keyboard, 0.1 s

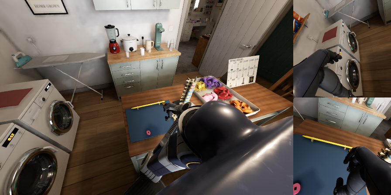R 123 547 388, -30 95 1, -2 -2 100, 25, tips 16 19 106, 16 74 107, 6 44 74, -10 40 66, -21 39 60. L -564 262 48, 0 100 0, 64 0 -76, 96, tips 15 12 123, 21 -106 124, 4 -106 125, -13 -107 122, -28 -104 102. Base. Head -40 45. Camera 1536, 0 70 71, 100 0 0

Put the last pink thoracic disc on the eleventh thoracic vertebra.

R> a13 f8 s8 q4 x1
